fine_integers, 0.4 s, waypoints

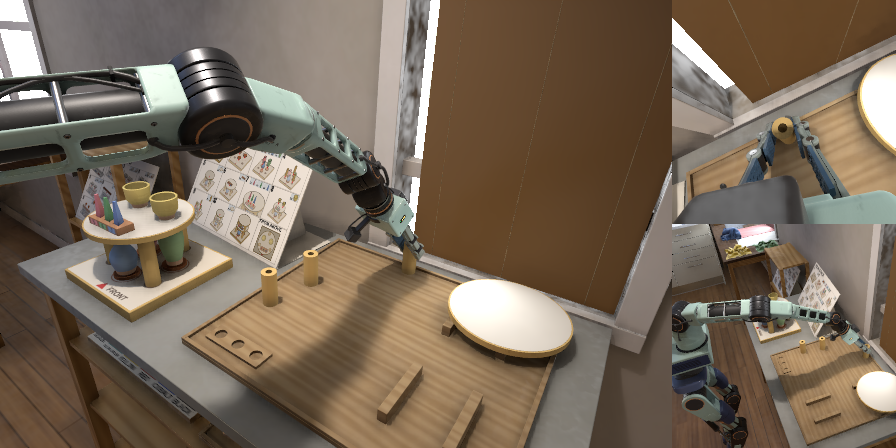R 840 -187 73, 62 -14 -77, -21 -98 1, 29. Base. Camera 52 -542 539, 73 52 -44, 59 -81 2
84037,-18738,7290,28682,-3010,10213,2910,0,0,0

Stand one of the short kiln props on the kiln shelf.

82385,-15869,22738,28679,-3004,10210,1953,-5,-20,0
